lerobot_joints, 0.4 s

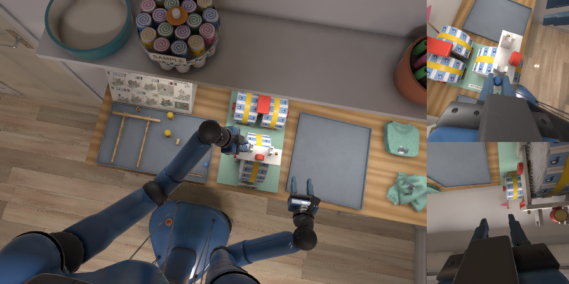R joints 59 -8 134 47 -86 132, 411 -448 303, 87 -2 -50, -2 100 -8, 46. L joints -36 33 93 25 -100 -37, 504 -211 317, 7 -57 -82, -99 -11 0, 21. Torso joints 837. Base. Camera 278 -134 1312, 22 4 -98, 18 -98 0
{"right_j1.pos": 59.0, "right_j2.pos": -7.5, "right_j3.pos": 133.8, "right_j4.pos": 47.4, "right_j5.pos": -85.6, "right_j6.pos": 131.7, "right_grip.pos": 49, "left_j1.pos": -36.3, "left_j2.pos": 33.5, "left_j3.pos": 93.4, "left_j4.pos": 25.3, "left_j5.pos": -100.2, "left_j6.pos": -36.7, "left_grip.pos": 22, "t1.pos": 836.8, "forward.pos": 0.0, "left.pos": 0.0, "turn_left.pos": 0.0}

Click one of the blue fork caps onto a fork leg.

{"right_j1.pos": 58.9, "right_j2.pos": -7.5, "right_j3.pos": 133.8, "right_j4.pos": 47.3, "right_j5.pos": -85.6, "right_j6.pos": 131.8, "right_grip.pos": 49, "left_j1.pos": -36.1, "left_j2.pos": 33.4, "left_j3.pos": 93.2, "left_j4.pos": 25.3, "left_j5.pos": -100.0, "left_j6.pos": -37.0, "left_grip.pos": 0, "t1.pos": 836.8, "forward.pos": 0.0, "left.pos": 0.1, "turn_left.pos": 0.0}
